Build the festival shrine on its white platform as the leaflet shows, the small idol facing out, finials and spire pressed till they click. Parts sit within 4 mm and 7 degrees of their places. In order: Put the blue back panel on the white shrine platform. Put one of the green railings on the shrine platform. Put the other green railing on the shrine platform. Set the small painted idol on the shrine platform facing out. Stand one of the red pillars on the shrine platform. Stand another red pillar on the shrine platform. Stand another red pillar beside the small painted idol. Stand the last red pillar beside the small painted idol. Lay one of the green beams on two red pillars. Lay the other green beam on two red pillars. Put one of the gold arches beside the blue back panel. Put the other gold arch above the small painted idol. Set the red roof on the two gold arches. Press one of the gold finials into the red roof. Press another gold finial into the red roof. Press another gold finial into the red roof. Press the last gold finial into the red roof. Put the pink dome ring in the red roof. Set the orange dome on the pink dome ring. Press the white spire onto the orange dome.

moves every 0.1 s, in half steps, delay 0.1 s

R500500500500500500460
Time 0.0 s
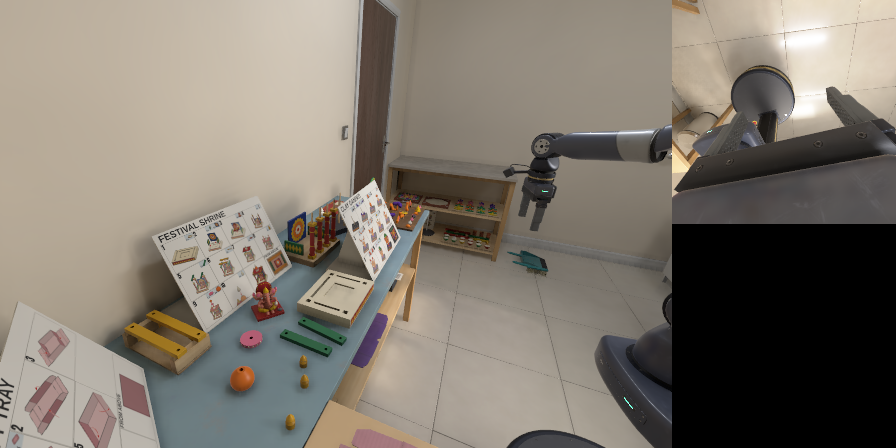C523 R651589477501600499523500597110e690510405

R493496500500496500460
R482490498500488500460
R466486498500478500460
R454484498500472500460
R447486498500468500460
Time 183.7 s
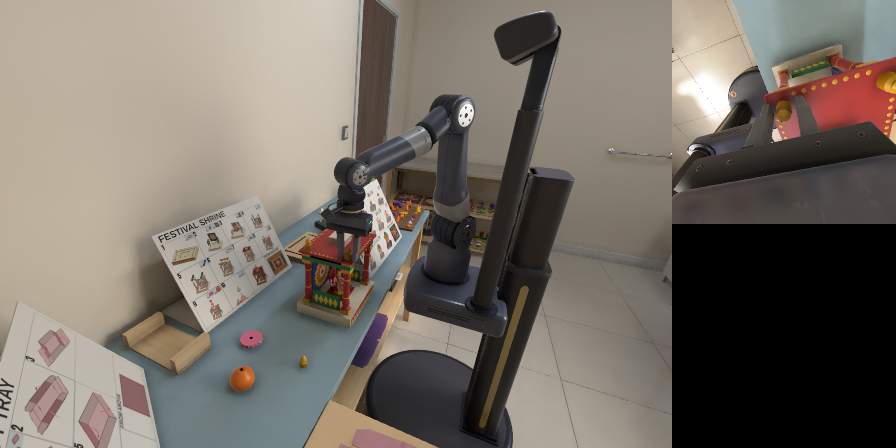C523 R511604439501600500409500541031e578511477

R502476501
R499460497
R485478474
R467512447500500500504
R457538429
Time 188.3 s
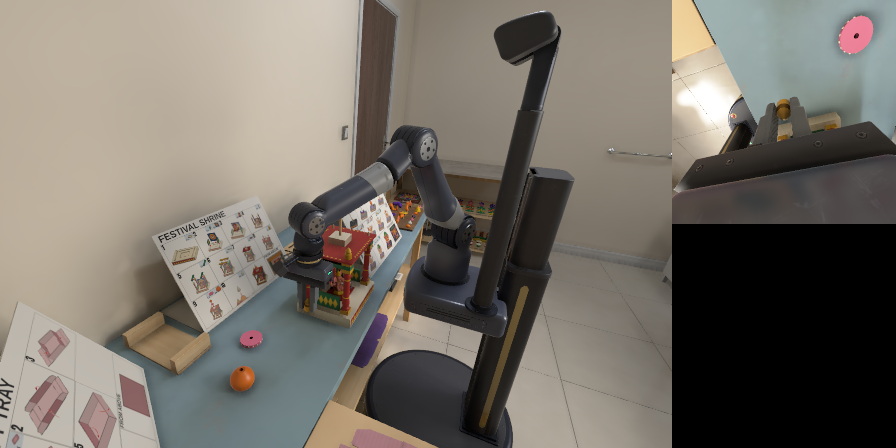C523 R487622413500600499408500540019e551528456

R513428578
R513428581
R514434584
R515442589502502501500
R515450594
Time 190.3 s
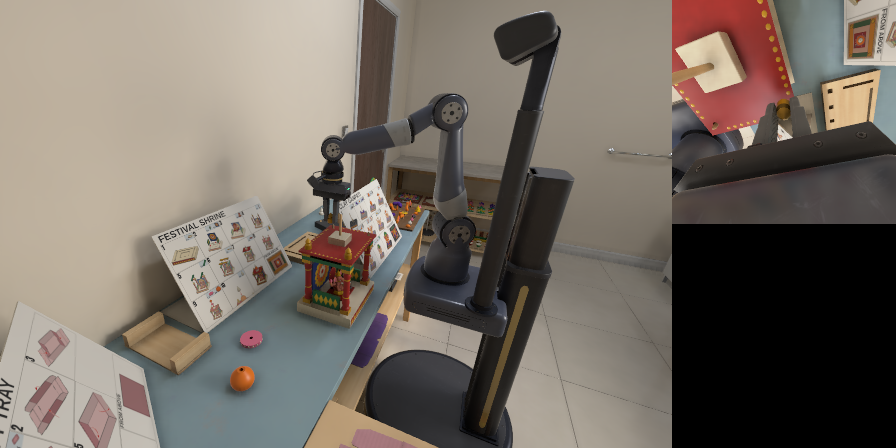C523 R498597488500600500409500541019e578510488

R514510516
R507510507500500500500
R503514502
R502518501
R500518500
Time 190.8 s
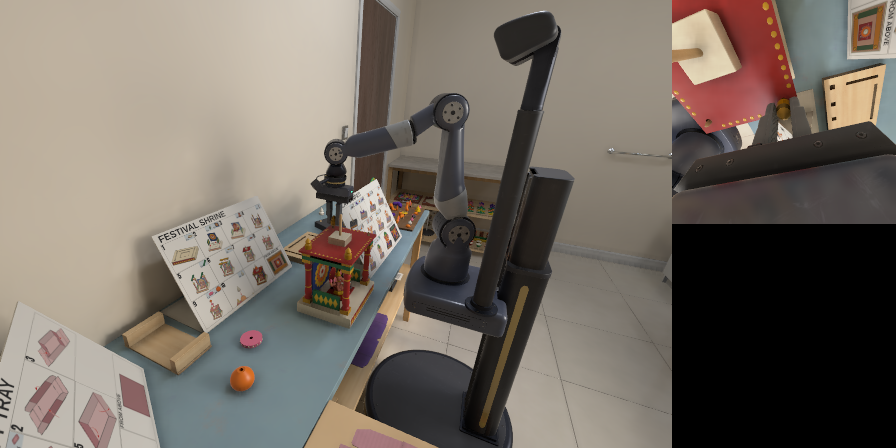C523 R500601491500600501409500541019e579510489

R502518501
R502518501
R502520501
R502520501
hold
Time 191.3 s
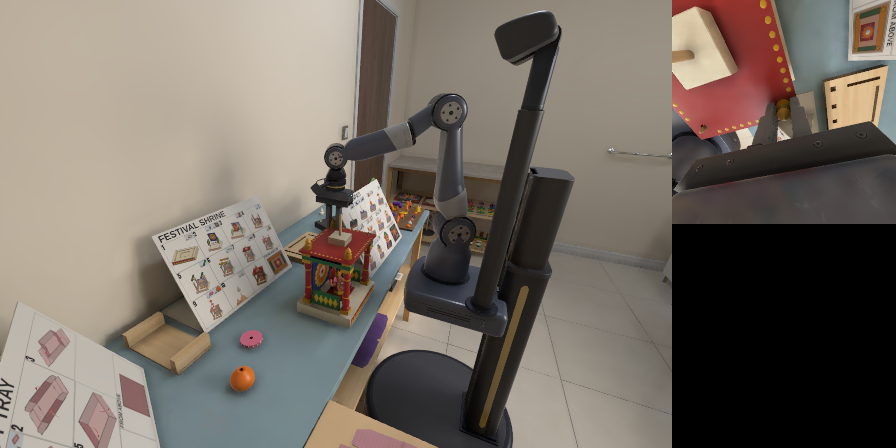C523 R500604491500600501409499541019e578510489

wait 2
R503504502
R503496502
R502494501
R502494501
hold
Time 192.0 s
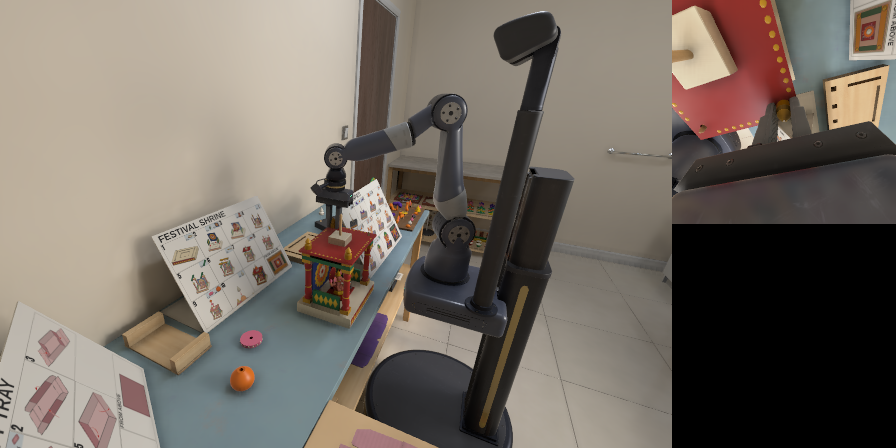C523 R500604491500600501409500541019e578510489

hold
R502500501
R502502501500500500513
hold
R502500501
hold
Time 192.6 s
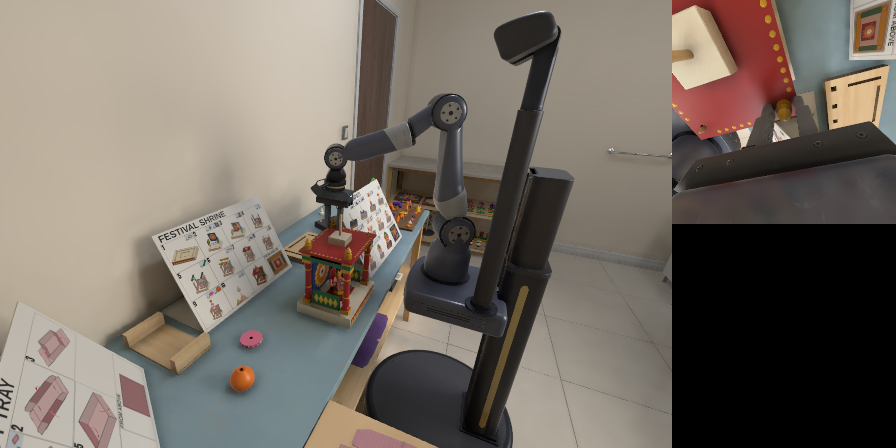C523 R500604491500600501409500541029e578510489

R502496501
R502476501
R503452502500502500500
R510432514497506501500
R518426528496508502504
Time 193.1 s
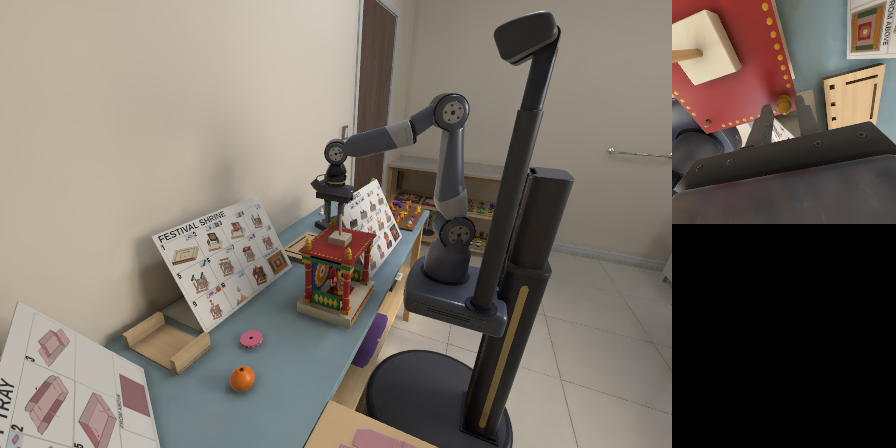C523 R500599491500600501409500542032e580510489

R535446554496508502500
R550474576496508502500
R555486586496508502500
R556486589497508501500
R555488586497508501500
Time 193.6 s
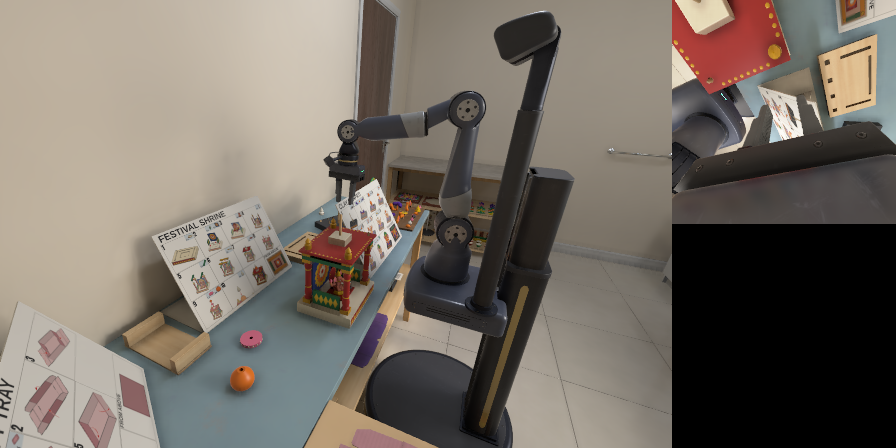C523 R509587504497600497412499548036e592508490

R554490588497508501500
R554492588497508501500
R556494589499510502500
R557498590499510502500
R556502589497508501500
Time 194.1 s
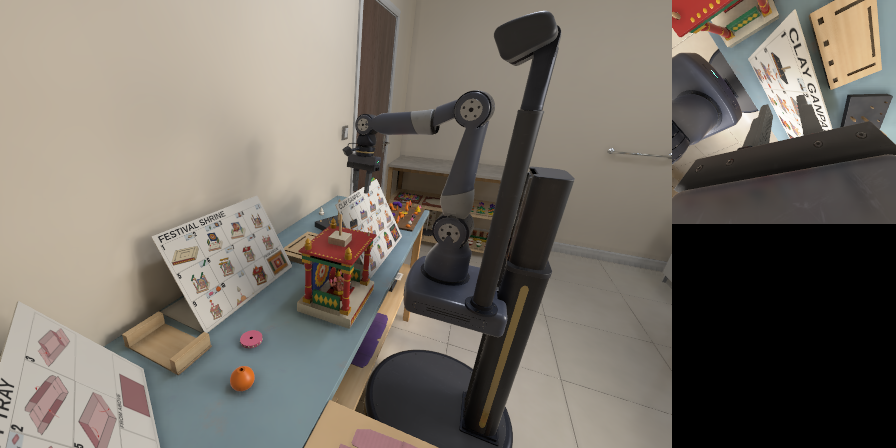C523 R524584528495600493416500555036e598508489

R553506589497508501500
R553510589499508502500
R556516589498508503500
R556518589498508503500
R554522588499508502500
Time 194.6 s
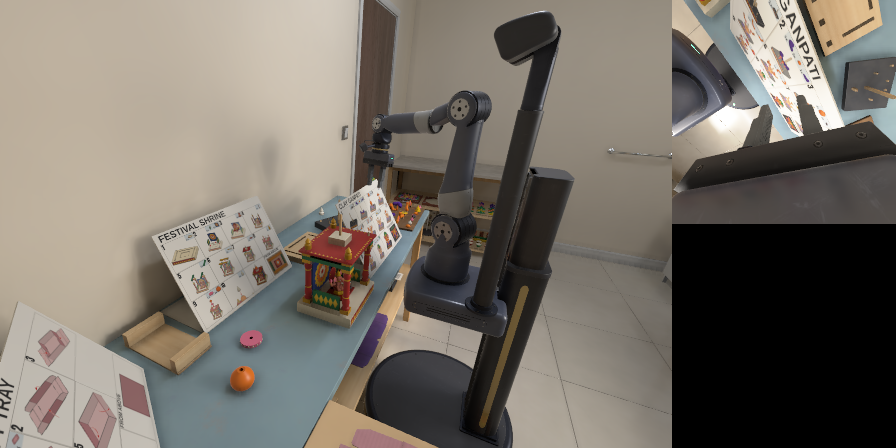C523 R541585554491599490422500562036e595508494

R553526589499508502500
R551528588499508502500
R552528587499510502500
R549532587499510502500
R545536587496508502500
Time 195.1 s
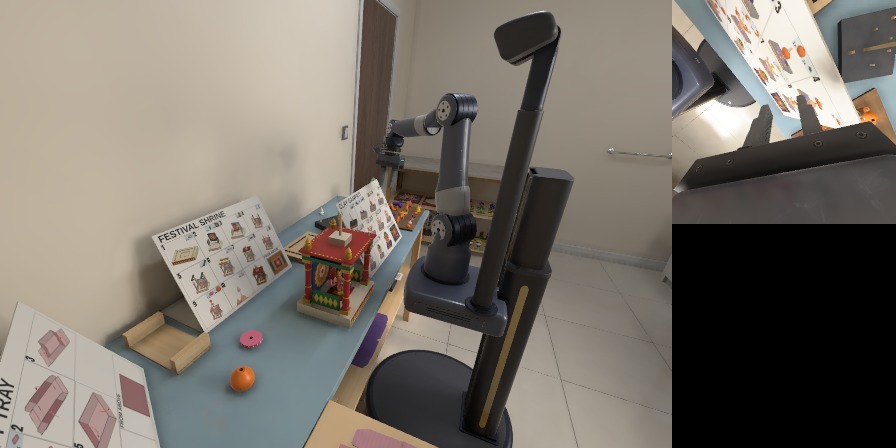C523 R555592578488599488427499568036e591510508

R532544586496508502500
R517554583499510502500
R498564579499510502500
R485570573498508503500
R476580561498508503500
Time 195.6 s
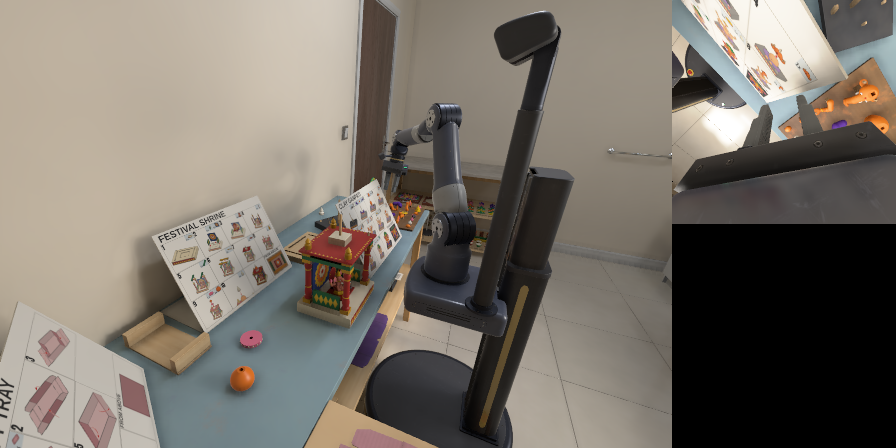C523 R562605601484598486433500574036e589519531

R473586547498510503500
R472592530498510503500
R474592512498508503500
R479576499499506502500
R487552494501506503500
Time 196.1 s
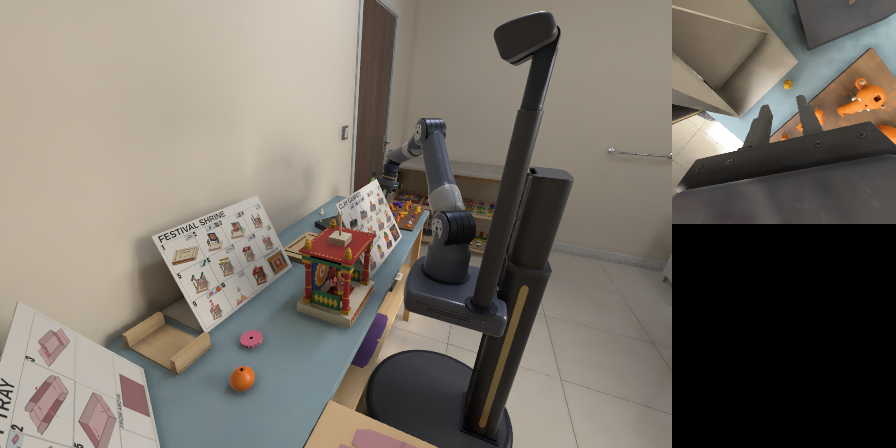C523 R555629612480597484439500580036e584531548

R493528493
hold
hold
hold
hold
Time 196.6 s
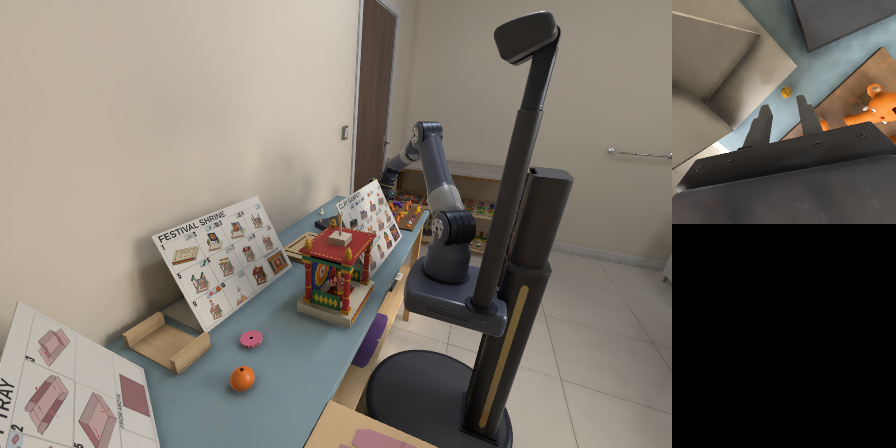C523 R554636611478597485442500581036e583534550

hold
R499500497
hold
R499498497
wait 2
R493518496
R488536493
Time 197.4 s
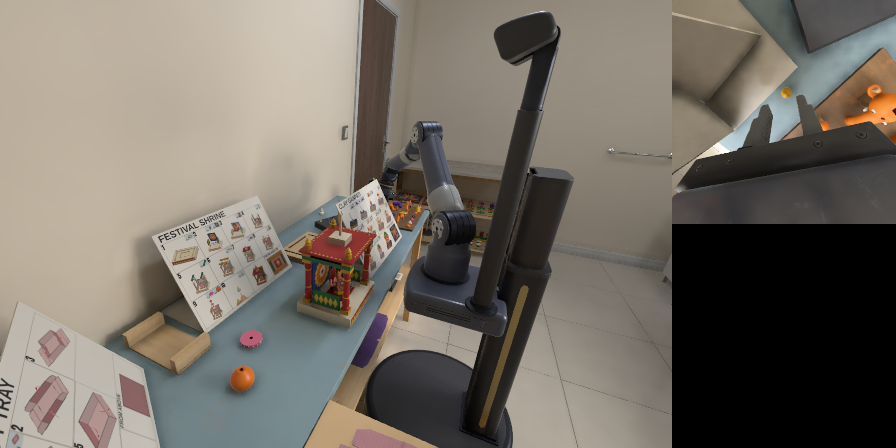C523 R553637611478597485442499581036e583533550

R486544492
R491540492
R496524495
hold
hold
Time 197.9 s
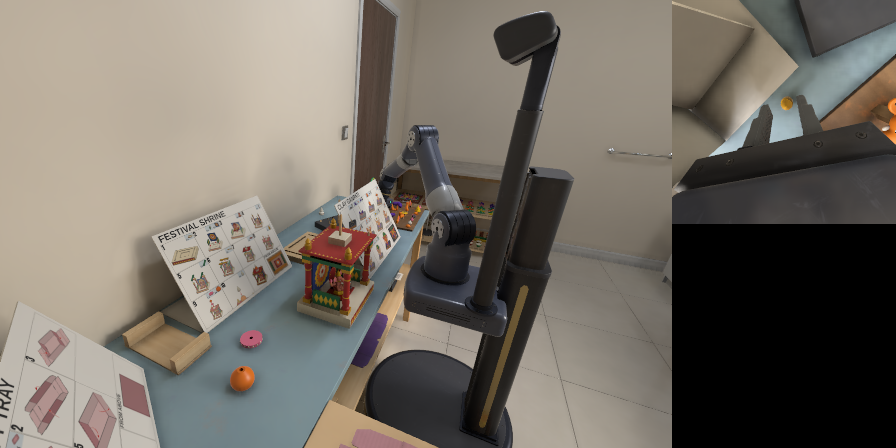C523 R551646609479596485441500581036e580537553

hold
R500516500
R500534500
R500536500499498497500
R500530500
R500524500500500500500
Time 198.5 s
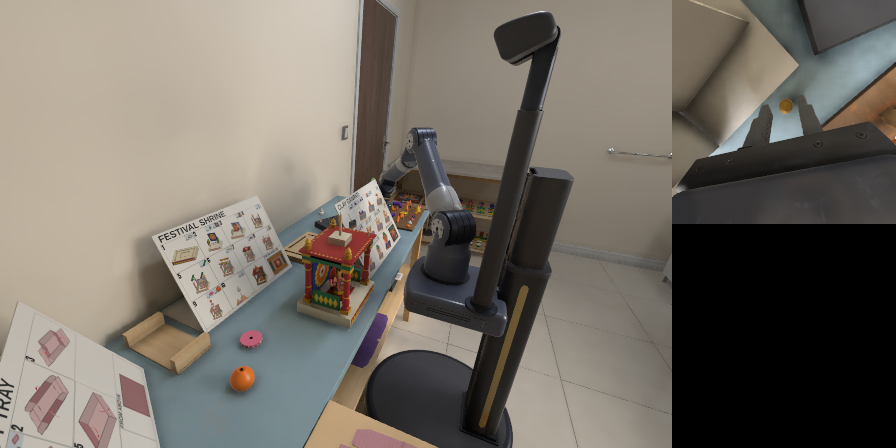C523 R551652609479597485441500581036e580540556

R501518498
R501508498
hold
hold
R500498500500500500464
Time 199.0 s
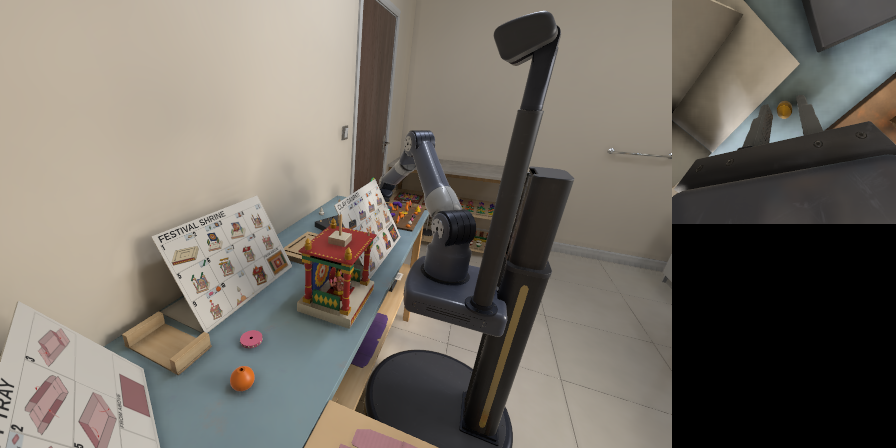C523 R551656609479597484441500581036e579542558

hold
R501500498
hold
hold
hold
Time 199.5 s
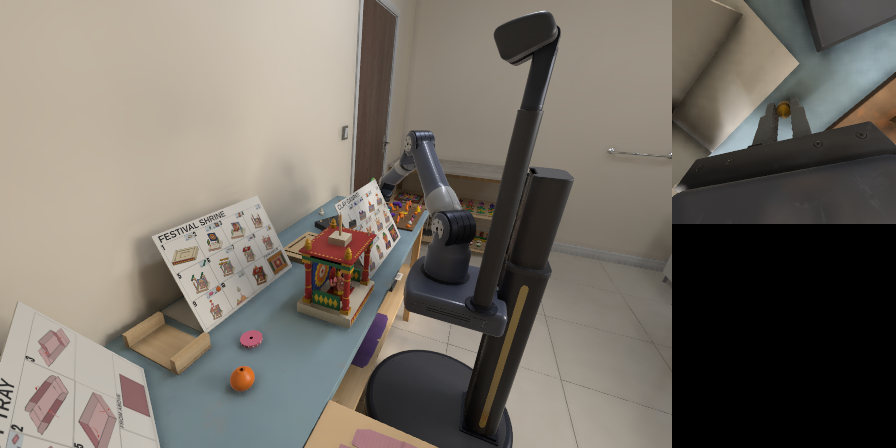C523 R551656610479597484441500581019e579542558

R501488498
R501470498
R501456498
R501452498
R508448498
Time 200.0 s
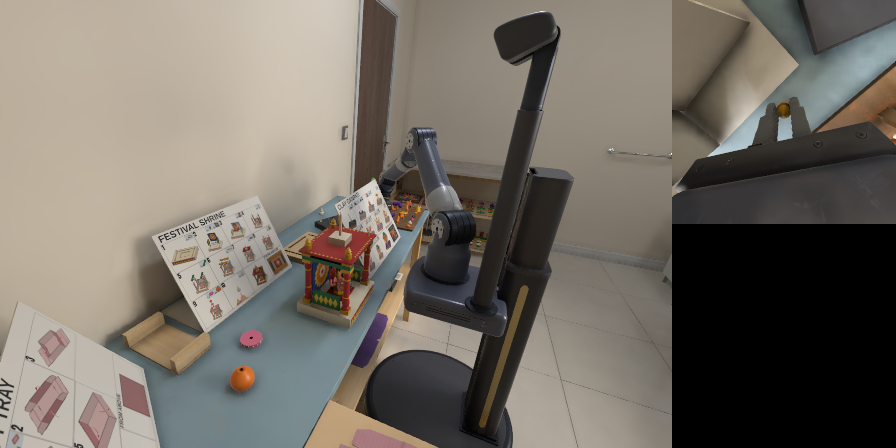C523 R551649609479597485441500581018e580539555

R518438497
R537432490
R556428478
R563426466
R558424456500500500500
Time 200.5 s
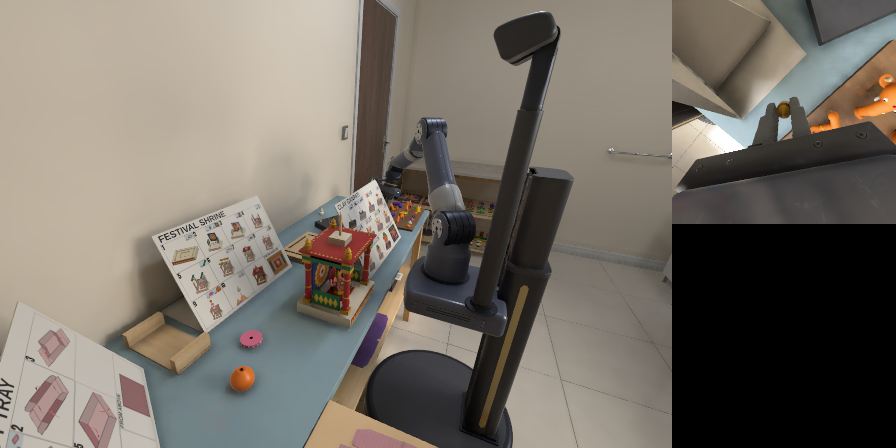C523 R560631606479597485441500581018e585530547

R541430445
R520434430
R498442416
R480450410
R472456409
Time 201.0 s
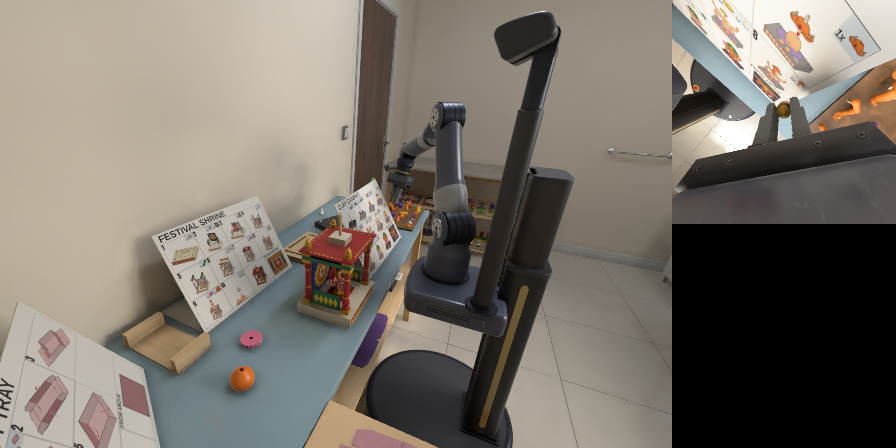C523 R566614588479597485441500581018e592516526

R467458409
R467460409
R467462409
R467462409
R465462408
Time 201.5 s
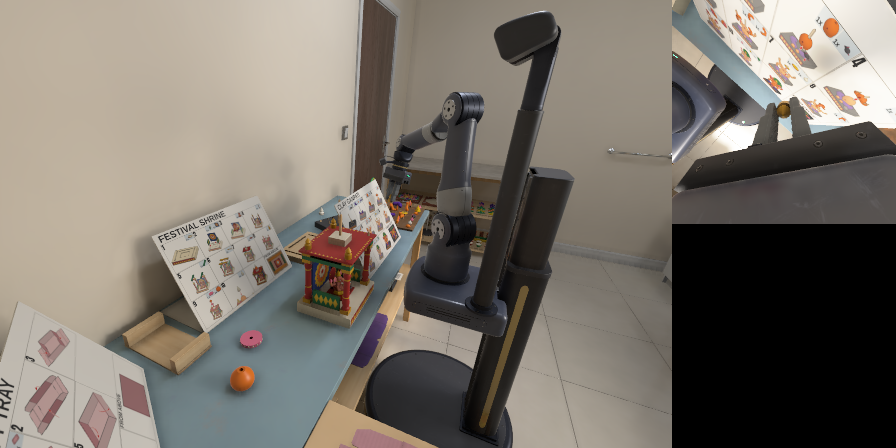C523 R558603566480597485441500581018e594509502

R465466408
R466470406
R466474406
R465478405
R463480404
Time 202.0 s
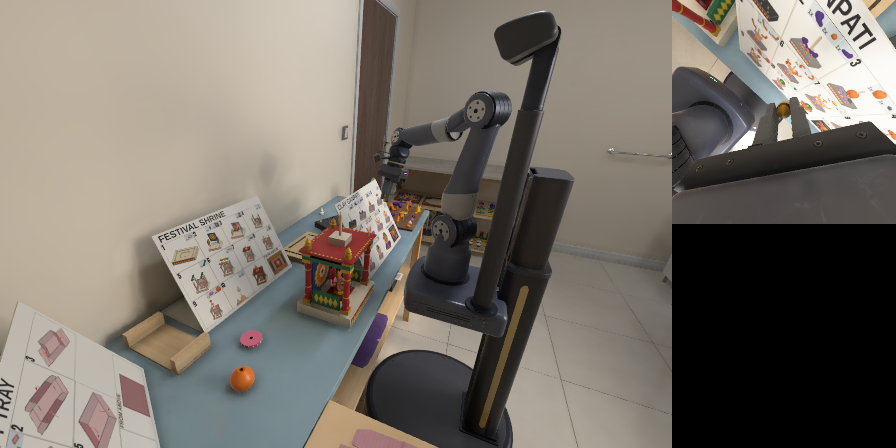C523 R548594537480597486441500581018e603508481

R464484402498500503500
R464488402
R463490404497500501500
R462494401
R462496401
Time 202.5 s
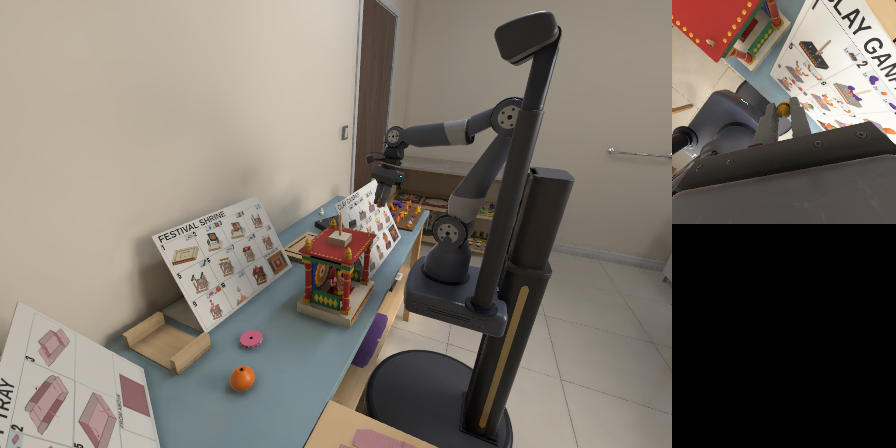C523 R538591511480597486441499581018e618511475

R464496402
R462496401
R462498401
R463502404
R469514424
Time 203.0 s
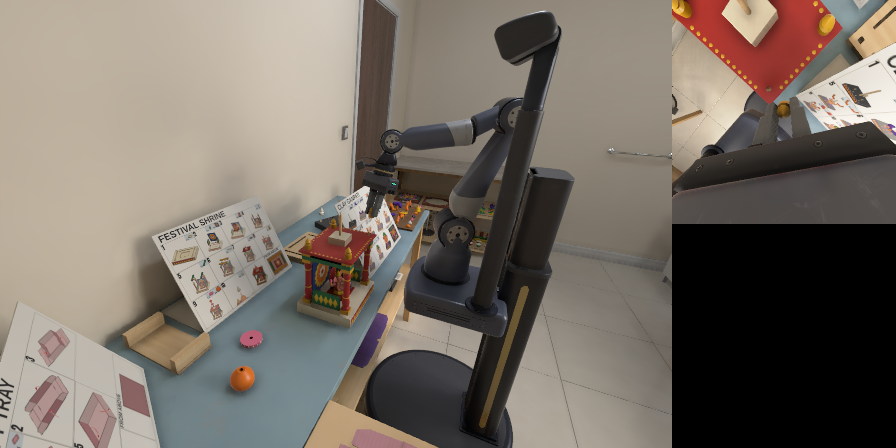C523 R529590484479597486441499581018e623511486

R484534462
R493536489
R498518499
hold
hold
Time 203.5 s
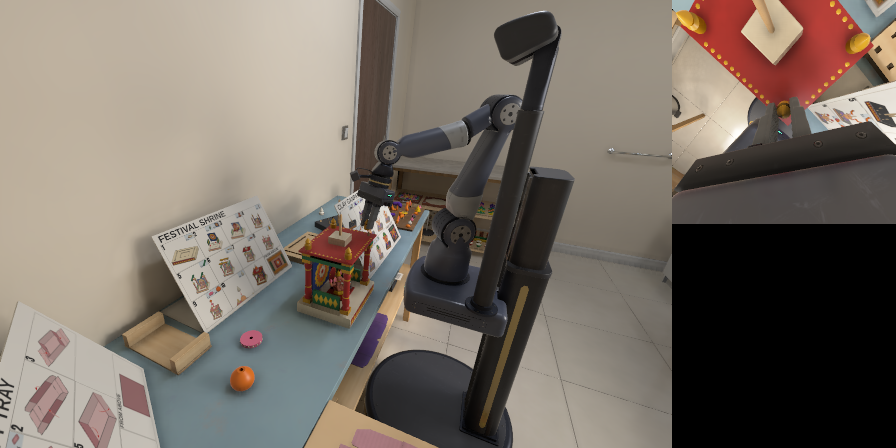C523 R526597476479597485441500581018e617510490

hold
hold
hold
R498500503
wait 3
R508504505
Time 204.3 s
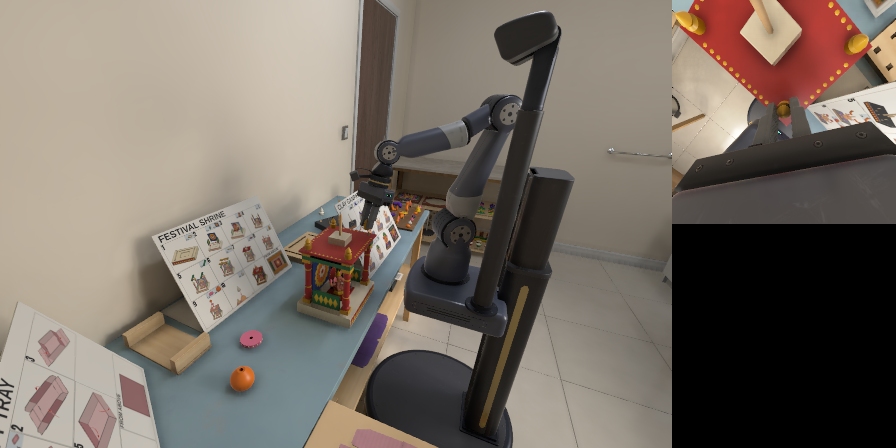C523 R525596476479597485441499581018e617510490

R515510509
R512512507
R505514503
R501516503
R499516502
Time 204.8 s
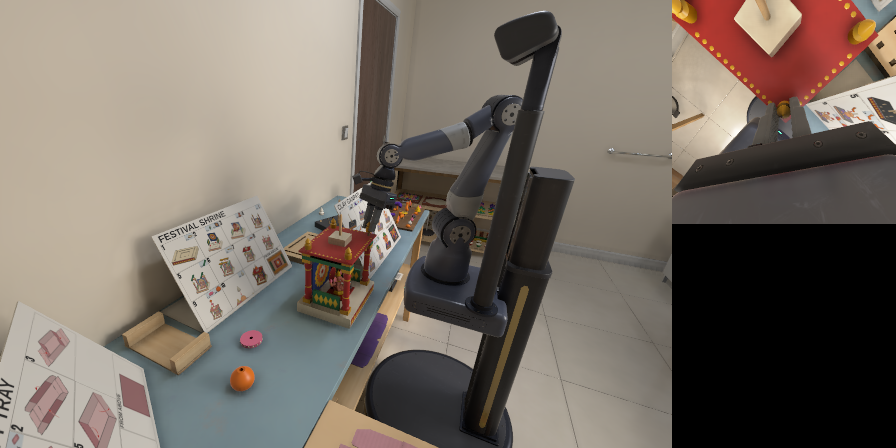C523 R528600478479597485441500581018e618510490

R500516500
R500518500
R499516502
R499522502
hold
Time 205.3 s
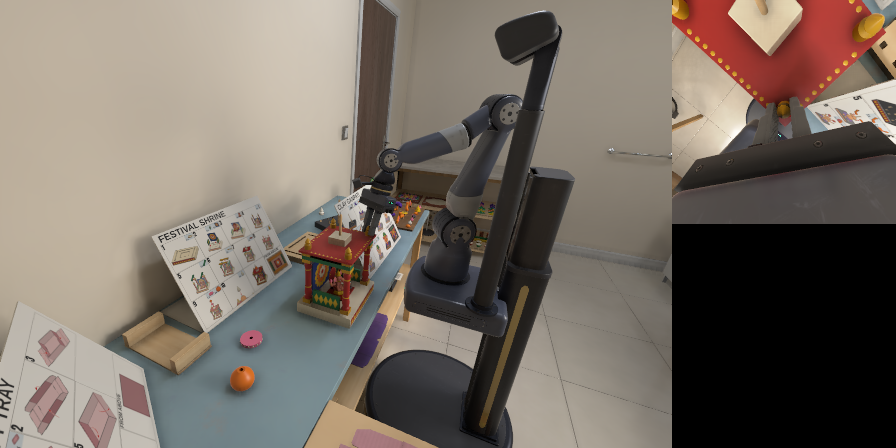C523 R527602478478596485441499581019e617509489

R500518500
hold
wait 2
R501506503
R502496504
R502494501
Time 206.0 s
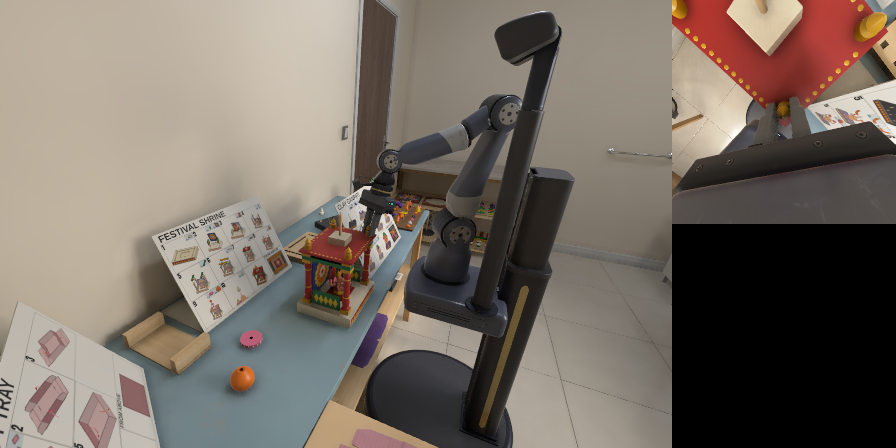C523 R528603478479597485441500581018e616509489

hold
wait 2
R501500503
R501504503500500500514
hold
hold
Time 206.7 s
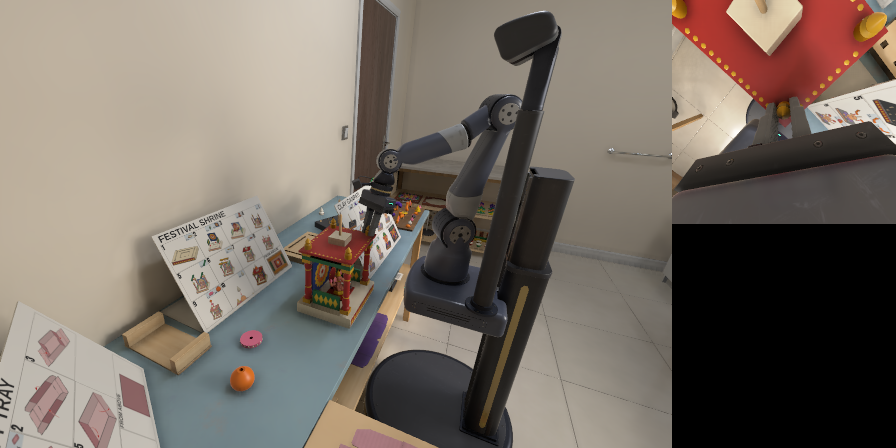C523 R527603478479597485441499581022e616509489

hold
R500496500500502500500
R500476500498504499500
R502450501498506499500
R501424503501514498500
